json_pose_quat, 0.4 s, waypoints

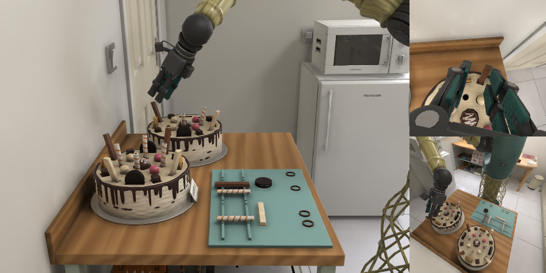R 784 -444 189, 43 -37 -82, -67 -74 -2, 34. Base. Camera 1002 798 512, -26 -90 -35, -96 28 -2
{"arm": {"position": [0.784, -0.444, 0.189], "rotation": [0.098, 0.889, -0.348, 0.280], "gripper": 0.034}, "base": [0.000, 0.000, 0.000]}

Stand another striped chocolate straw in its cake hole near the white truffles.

{"arm": {"position": [0.752, -0.287, 0.201], "rotation": [0.080, 0.898, -0.287, 0.325], "gripper": 0.035}}
